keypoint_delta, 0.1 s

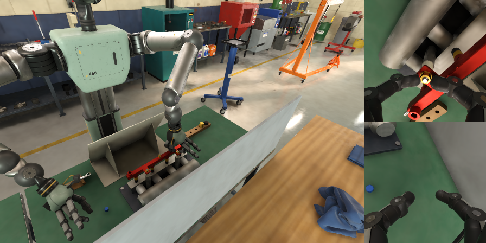R -312 691 317, 71 66 -23, 22 -51 -83, 30, tips 0 -25 144, 23 102 129, 0 23 146, -23 101 131. L 13 694 637, 12 99 -4, -96 12 25, 12, tips 0 16 128, 23 -104 128, 0 -14 131, -23 -103 128. Base. Camera 833, 3 61 79, 100 -5 0

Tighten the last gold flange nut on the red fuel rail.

R500500500499503504501498496t500499500i500500500m500500500r500503497 L500482500488501503514498496t500507500i500500500m500492500r500500501 B500500500
